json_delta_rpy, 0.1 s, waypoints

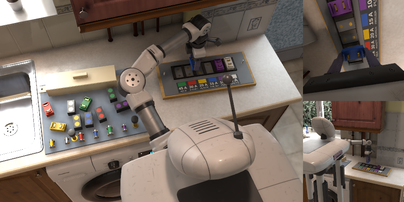R 730 -234 104, -1 0 -100, -99 13 1, 61. Base. Camera -58 200 1252, 49 -14 -86, -30 -95 -1

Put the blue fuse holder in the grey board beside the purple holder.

{"arm": {"position": {"x": -0.1, "y": -73.6, "z": -19.9}, "rotation": {"roll": -0.2, "pitch": -0.2, "yaw": -0.1}, "grip": 0.51}}
